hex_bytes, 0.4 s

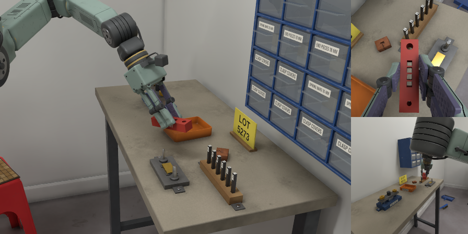R -1 390 894, 53 79 -30, -60 10 -79, 28. Base. Camera 508, 1 40 92, 100 -3 0

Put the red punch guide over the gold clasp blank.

865A11899561722A9DFF3800800800
